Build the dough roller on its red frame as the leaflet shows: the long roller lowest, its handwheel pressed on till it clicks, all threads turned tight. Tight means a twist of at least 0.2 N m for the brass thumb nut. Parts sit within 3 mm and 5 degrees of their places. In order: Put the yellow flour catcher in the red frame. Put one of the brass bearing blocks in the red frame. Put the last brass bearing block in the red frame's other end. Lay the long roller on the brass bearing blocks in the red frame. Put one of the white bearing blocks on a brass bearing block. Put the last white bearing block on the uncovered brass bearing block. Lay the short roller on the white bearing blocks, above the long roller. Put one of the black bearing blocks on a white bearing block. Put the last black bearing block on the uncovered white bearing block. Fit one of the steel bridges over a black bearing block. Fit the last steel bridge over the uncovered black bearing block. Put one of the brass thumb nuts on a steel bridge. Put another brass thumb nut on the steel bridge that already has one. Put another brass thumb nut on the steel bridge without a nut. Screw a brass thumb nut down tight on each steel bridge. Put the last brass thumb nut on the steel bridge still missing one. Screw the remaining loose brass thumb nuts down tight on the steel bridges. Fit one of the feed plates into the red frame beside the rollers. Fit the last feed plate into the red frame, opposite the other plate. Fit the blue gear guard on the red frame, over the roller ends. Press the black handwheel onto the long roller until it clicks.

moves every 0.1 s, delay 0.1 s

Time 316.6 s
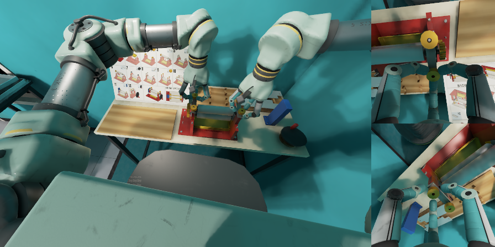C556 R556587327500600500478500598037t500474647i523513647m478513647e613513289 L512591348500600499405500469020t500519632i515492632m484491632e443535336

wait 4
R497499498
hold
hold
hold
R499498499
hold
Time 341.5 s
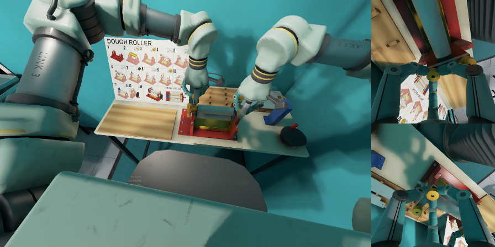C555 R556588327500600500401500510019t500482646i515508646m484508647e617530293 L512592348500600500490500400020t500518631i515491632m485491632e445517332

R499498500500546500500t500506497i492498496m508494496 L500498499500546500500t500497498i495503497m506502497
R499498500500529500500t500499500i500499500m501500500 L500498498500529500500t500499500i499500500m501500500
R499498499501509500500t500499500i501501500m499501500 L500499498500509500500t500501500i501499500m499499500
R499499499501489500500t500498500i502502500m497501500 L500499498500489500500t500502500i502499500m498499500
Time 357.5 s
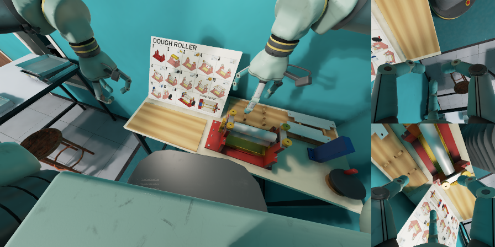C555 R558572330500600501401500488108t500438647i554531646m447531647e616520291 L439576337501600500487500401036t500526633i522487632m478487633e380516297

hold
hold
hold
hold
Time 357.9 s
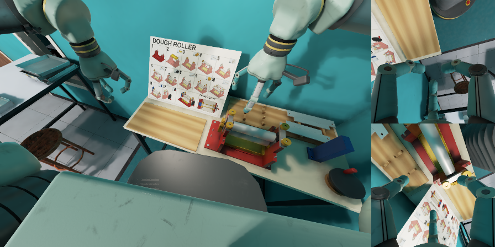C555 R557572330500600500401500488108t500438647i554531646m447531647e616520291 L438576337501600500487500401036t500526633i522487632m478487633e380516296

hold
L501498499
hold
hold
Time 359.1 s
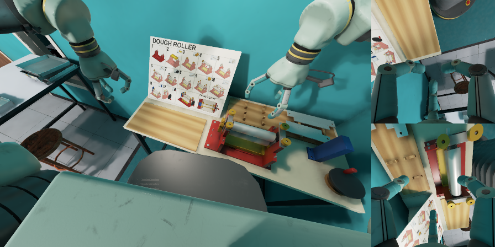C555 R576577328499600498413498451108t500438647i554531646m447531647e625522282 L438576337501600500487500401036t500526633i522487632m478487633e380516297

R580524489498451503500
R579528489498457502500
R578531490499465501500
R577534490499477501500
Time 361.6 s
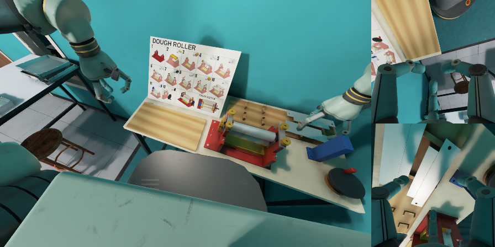C555 R636606321497600493460493409108t500438647i554531646m447531647e643538255 L438576337501600500487500401036t500526633i522487632m478487633e380516297

R497528495
R498530496
R499526497
R499519498
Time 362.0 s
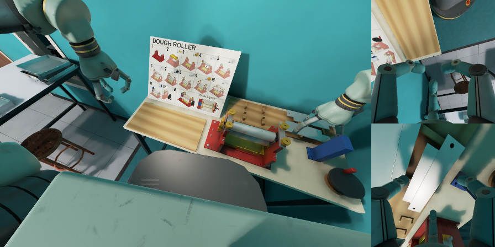C555 R635613320497600493460493408108t500438647i554531646m447531647e643541255 L438576337501600500487500401036t500526633i522487632m478487633e380516297

R499511498
hold
R499501499t500500499
Rt500504499i496498500m502499499
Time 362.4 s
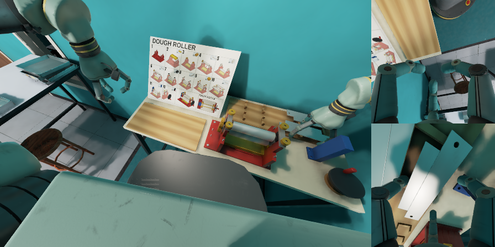C555 R635619320497600493460493409108t500438647i554531646m447531647e643543255 L438576337501600500487500401036t500526633i522487632m478487633e380516297

Rt500505500i495497501m503498500
Rt500502500i495497500m504498499
Ri498499500m502499500
Rt500504500i494497500m506496500
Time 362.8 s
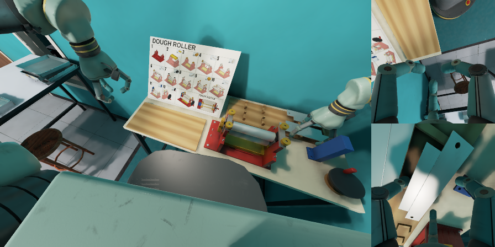C555 R635619320497600493460493409100t500440646i549528647m450529646e643543255 L438576337501600500487500401036t500526633i522487632m478487633e380516297

Rt500512500i487493499m513492500
Rt500515500i483490499m517490499
Rt500501500i504502500m497502500
Ri510505500m490505500
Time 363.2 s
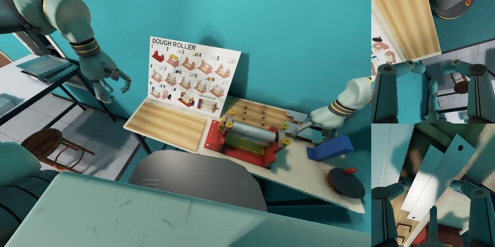C555 R635619320497600493460493409078t500447647i537523646m462523646e643543255 L438576337501600500487500401036t500526633i522487632m478487633e380516297

Rt500498500i513505500m488505500
Ri506502500m495502500
Ri501500500m499500500
Rt500499500m501500500
hold
Rt500504500i496498500m504498500
Ri495498500
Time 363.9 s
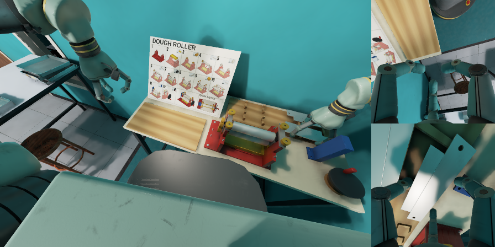C555 R635619320497600493460493409095t500445647i548527646m452528647e643543255 L438576337501600500487500401036t500526633i522487632m478487633e380516297

Ri495498500m504497500
Rt500498500i495498500m504497500
Rt500498500i496497500m504498500
Ri496497500m504498500
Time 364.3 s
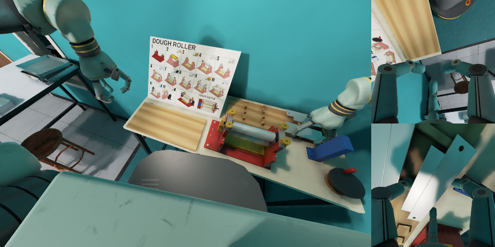C555 R635619320497600493460493409087t500446647i543525647m456525647e643543255 L438576337501600500487500401036t500526633i522487632m478487633e380516297

Ri496497500m504497500
Ri500499500m504497500
Ri501500500m504497500
Rm504497500
Rm504497500
Rt500504500i496497500m504498499
Rt500510499i489494498m509494498
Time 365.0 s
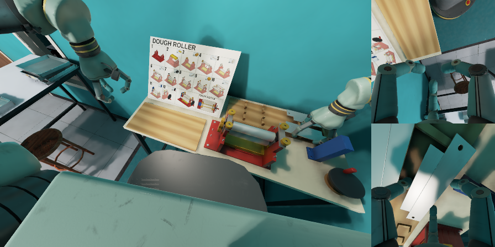C555 R635619320497600493460493409082t500445647i541524647m462522647e643543255 L438576338501600500487500401036t500526633i522487632m478487633e380516297

Rt500515499i484490497m513491497
Rt500515499m512490497
Rt500518498i491490498m511489497
Rt500517498i490490497m510490496
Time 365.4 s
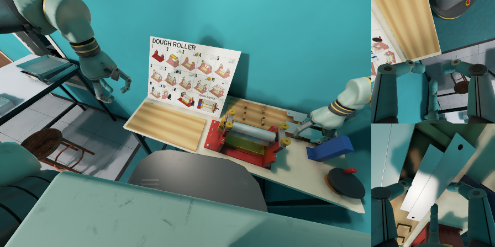C555 R635619320497600493460493409069t500447646i531522646m470521646e643543255 L438576337501600500487500401036t500526633i522487632m478487633e380516297

Rm509490497
Ri492491497
hold
hold
R498487499e499492501
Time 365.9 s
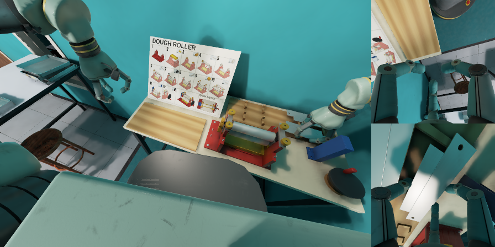C555 R635619320497600493460493409065t500447646i527521645m474521645e643543255 L438576337501600500487500401036t500526633i522487632m478487633e380516297

R497475501500497500500
R494461505500487501500
R490453511499474503500i495490498
R486446516498462505500
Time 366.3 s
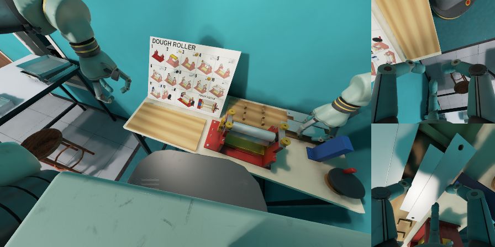C555 R635614320497600493463493407065t500447646i527521645m474521645e643540255 L438576337501600500487500401036t500526633i522487632m478487633e379516297

R484442520497454507500
R482439523497449507500
R481438523497447508500
R480437523498446509500
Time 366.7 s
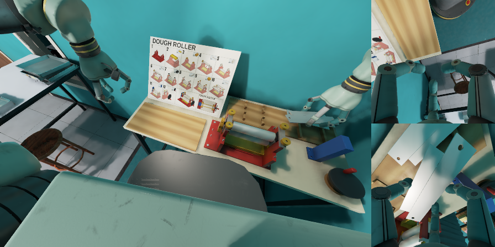C555 R631597326495599489506489401065t500447646i527521645m474521645e639531262 L438576337501600500487500401036t500526633i522487632m478487633e380516297

R479438522498447510500i496489498
R474444521499447511500
R469451520499447512500
R460463517499447513500i494491497
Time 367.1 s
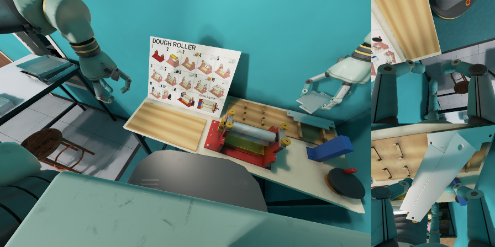C555 R624578333493598483560491421065t500447646i527521645m474521645e631520272 L438576337501600500487500401036t500526633i522487632m478487633e380516297

R452474515500447514500
R444485512500448515500
R438493510500448515500
R437501506500448515500
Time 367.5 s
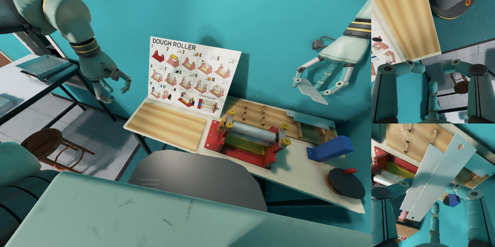C555 R611569338490597477594502466064t500447646i526521645m474521645e622513281 L438576337501600500487500401036t500526633i522487632m478487633e380516297

R439509502500448516500
R446521495501449517500
R453531488501449519500
R460542481501450520500
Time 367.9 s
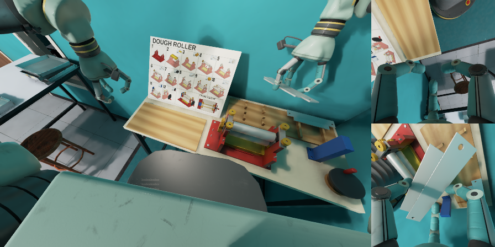C555 R592571340489595471596518521064t500447646i526521645m474521645e615513288 L438576337501600500487500401036t500526633i522487632m478487633e380516296

R464547477502450520500
R467548476502453520500
R470545477502457519500
R476539481501465516500i496490498m506490497
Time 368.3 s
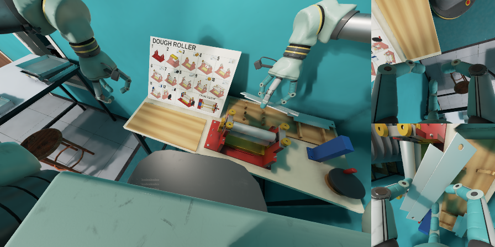C555 R580585334487593465566534567064t500447646i526521645m474521645e617521290 L438576337501600500487500401036t500526633i522487632m478487633e380516296

R482533486501474512500
R489525491501484507500i495491498
R494517495
R498509497
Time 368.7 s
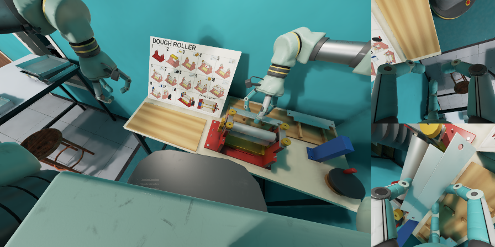C555 R573596329485591461535541584064t500447646i526521645m475521645e618528292 L438576337501600500487500401036t500526633i522487632m478487633e380516296

hold
hold
hold
hold
hold
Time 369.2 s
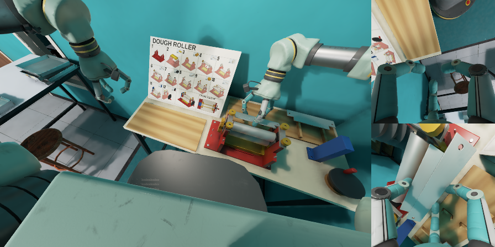C555 R572599328485591461533541585064t500447646i526521645m475521645e618530292 L438576337501600500487500401036t500526633i522487632m478487633e380516296

hold
R500499499
hold
R501500499
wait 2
R501501498499500501500
R500503498
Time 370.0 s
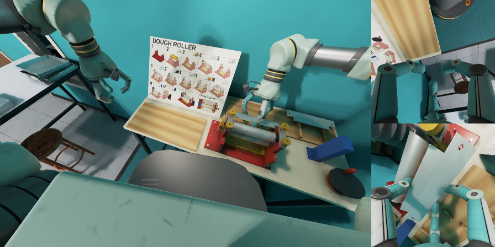C555 R573600328485591461533541585064t500447646i526521645m475521645e618530292 L438576337501600500487500401036t500526633i522487632m478487633e380516297

R500505498
R500506498499500500500
R500506498
R500506498
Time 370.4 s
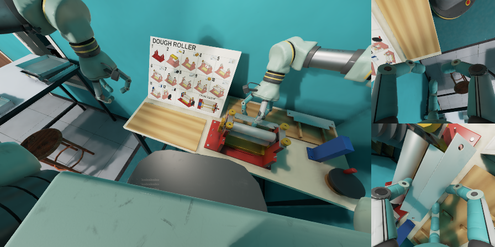C555 R573601328485590460532543584064t500448646i526522645m475522645e618531293 L438576337501600500487500401036t500526633i522487632m478487633e380516296

R500505498
R500504498
R500503498
hold
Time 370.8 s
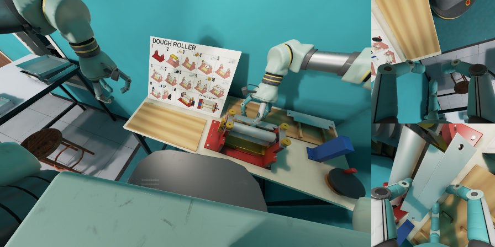C555 R573603328485590460532543584064t500448646i526522645m475522645e618532293 L438576337501600500487500401036t500526633i522487632m478487633e380516296

hold
Rt500512498i491492497m509492497
Rt500510499i491493498m509494498
R500498498t500509499i491493498m508494498
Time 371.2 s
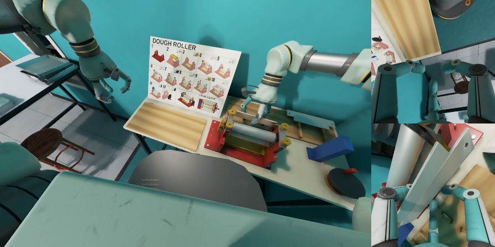C555 R573604328485590460533543584036t500467644i520513643m482511642e618533293 L438576337501600500487500401036t500526633i522487632m478487633e380516296

Rt500507499i492494498m507495498
Rt500506499i493494498m506496499
Rt500505500m506495499
Rt500505500i495494498m506495498
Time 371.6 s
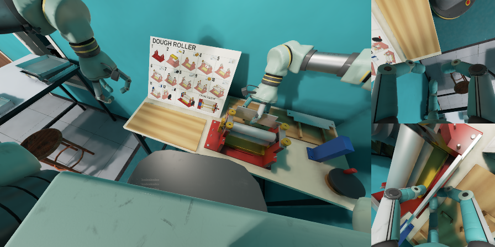C556 R573604328485591460533542584019t500477643i512509642m489508642e618533293 L438576337501600500487500401036t500526633i522487632m478487633e380516296

Rt500504500i494494498m506495498
R500498498t500504500i494494498m507495498
Rt500504499i494494497m507494497
R500498498500500500500t500504499i494494497m507494497
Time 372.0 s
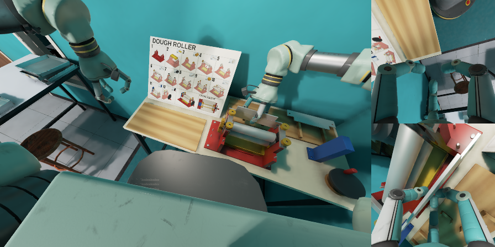C556 R573604329485591460533542584010t500482643i508508642m493506642e617533293 L438576337501600500487500401036t500526633i522487632m478487633e380516296

Rt500503499i494494497
R499498497t500503500i494494497m506494497
Ri493494497m507494496
Rt500502500i493494496m507494496
R498498497500500500500t500502500i492493496m508493496
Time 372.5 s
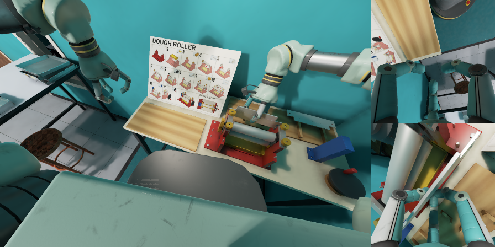C556 R573604329485591461533542585005t500486642i507506643m494505643e617533293 L438576337501600500487500401036t500526633i522487632m478487633e380516296

R498498496502500499500
R498498496504500499500t500503499m509493495
R498499495506500498500i491493495m510493494
R498499495508501497500t500503499
R498499495510501496500
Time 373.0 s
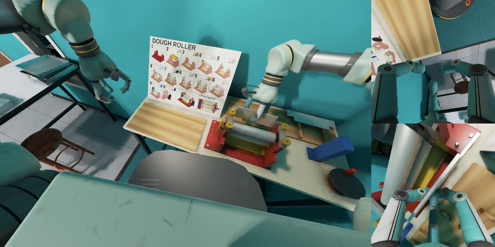C556 R573604329486592464533539586003t500487643i506506643m494505643e618532292 L438576337501600500487500401036t500526633i522487632m478487633e379516296

R498499494511501496500t500503499m511493494
R498499494512501496500t500503499i491493494
R498499494511501496500
R498499494511501495500t500503499
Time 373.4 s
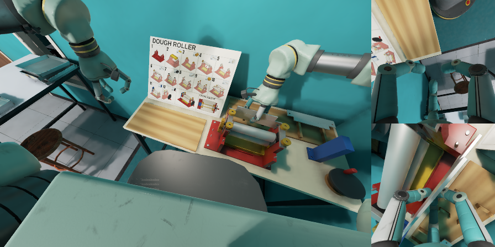C556 R573604329490596475536527589003t500488643i506506644m495505644e621531289 L438576337501600500487500401036t500526633i522487632m478487633e380516296

R498499495511501496500i490492494
R498499495510501496500m511492493
R498499495509501497500t500503499m512492493
R498500495507501498500
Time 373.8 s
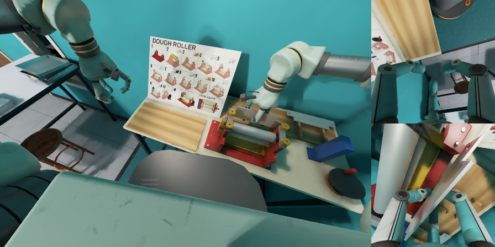C556 R573604329495599487538514592002t500489643i506505644m495505644e624530286 L438576337501600500487500401036t500526633i522487632m478487633e380516296

R498500495505501498500
Rt500503499i489492493m513492492
hold
hold
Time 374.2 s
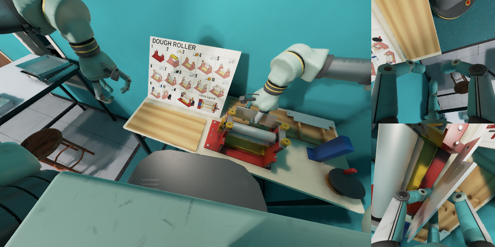C556 R573604329497600494539507592002t500489643i506506644m495505645e625530285 L438576337501600500487500401036t500526633i522487632m478487633e380516296

Rt500503499m513491491
hold
hold
R499500496t500506497i486490490m517489488
R499500497t500511494i479486484m523486481
Rt500512493i478485483m524485480
Rm522485482
R499499497t500512493
hold
hold
hold
R499500497
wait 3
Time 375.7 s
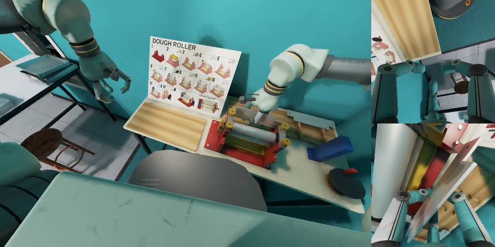C555 R573604329497600494539507592000t500490643i506504644m495504644e625530285 L438576337501600500487500401036t500526633i522487632m478487633e380516296

R499499497
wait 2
R500499498
R500498498
R500497499
hold
R500495500
R500494500
R501493500
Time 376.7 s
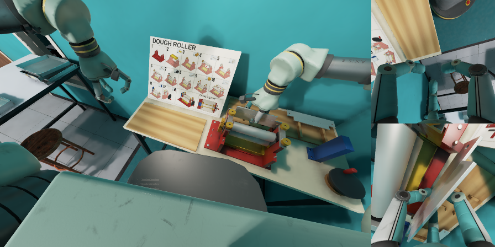C555 R573603329497600494539507592000t500489644i506504644m495503644e625530285 L438576337501600500487500401036t500526633i522487632m478487633e380516296

R501493500
R501494500t500508496i484491489m516490489
Ri485491490m516491489
hold
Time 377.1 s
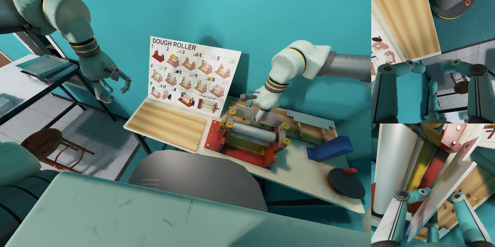C555 R573602330497600493539507592000t500488644i506503644m495503645e625529285 L438576337501600500487500401036t500526633i522487632m478487633e380516297

hold
R500497499
Rt500511494i483490487m518490486
R500498499t500513493i480489485m521488484
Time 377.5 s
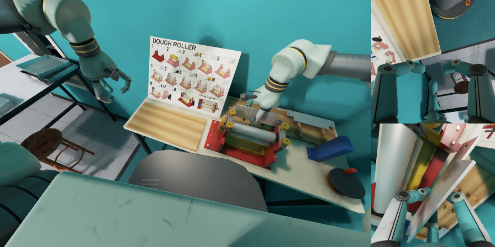C555 R573601330497600493539507592000t500488644i506503645m495503645e624529285 L438576337501600500487500401036t500526633i522487632m478487633e380516297

Rt500515492i478488483m523487482
hold
hold
R504497505i478487483
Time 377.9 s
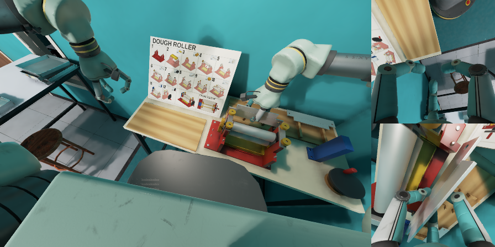C555 R573601330497600494539507592000t500488644i505503644m495502645e624529285 L438576337501600500487500401036t500526633i522487632m478487633e380516297

R508495511
R516495515
R523497514501500500500
R536501509503500499500
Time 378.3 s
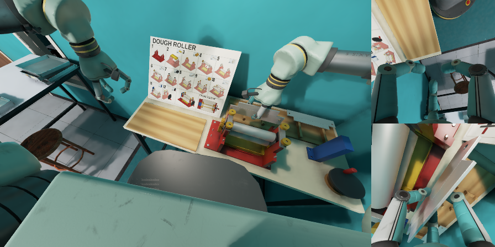C555 R576601333497600493539507592000t500488644i505503645m495502645e624528286 L438576337501600500487500401036t500526633i522487632m478487633e380516297

R548504504504500498500
R559507500505501498500
R564508498506501498500
R566509497506501498500
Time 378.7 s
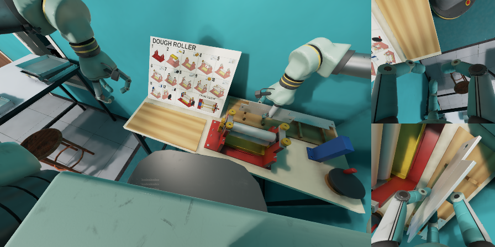C555 R590602335499600497539503592000t500488644i505503645m495502645e629529280 L438576337501600500487500401036t500526633i522487632m478487633e380516297

R566509498506500497500
R565509497505501497500
R564509498505501497500
R561508496505501497500
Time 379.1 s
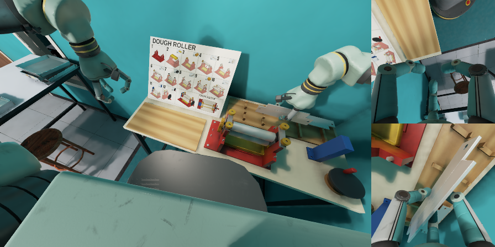C555 R611606335501600503540496592000t500488644i505503645m495502645e636532270 L438576337501600500487500401036t500526633i522487632m478487633e380516297

R557508494505500497500
R553507493505500497500
R549507491505500498500
R546507490504501498500
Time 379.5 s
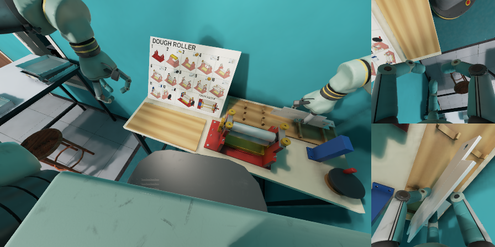C555 R629609334504600509540491591000t500488644i505503645m495502645e640535262 L438576337501600500487500401036t500526633i522487632m478487633e380516297

R543507490504501498500
R536507491
R527508493503500499500
R516509495502500499500
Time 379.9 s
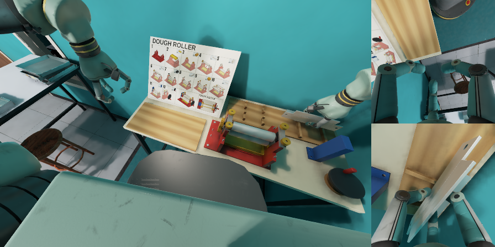C555 R642611332505599512541487590000t500488644i505503645m495502645e643538255 L438576337501600500487500401036t500526633i522487632m478487633e380516297

R508509497
hold
hold
hold
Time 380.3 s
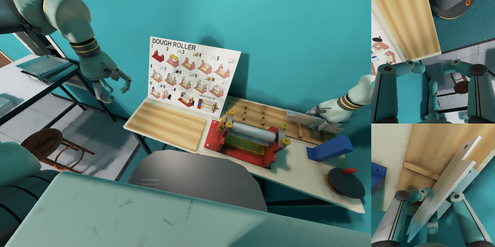C555 R645615331506599514541485590000t500488644i505503645m495502645e643540254 L438576337501600500487500401036t500526633i522487632m478487633e380516297

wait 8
R499499500
R499502500
R499504499
R499505499
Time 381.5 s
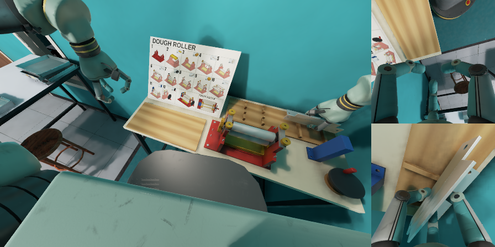C555 R645615331506599514541485590000t500488644i505503645m495502645e643540254 L438576337501600500487500401036t500526633i522487632m478487633e380516297

R499504499
R499504499
hold
Rt500512494i483490488m518490487
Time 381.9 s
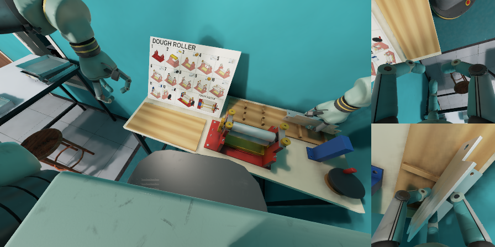C555 R645617331506599514541485590000t500488644i505503645m495502645e643541254 L438576337501600500487500401036t500526633i522487632m478487633e380516297

Rt500504498i494497496m507496496
Rt500499500i501500500m499500500
R499499498t500498500i502501500m498501500
Rt500497500i502501500m497501500
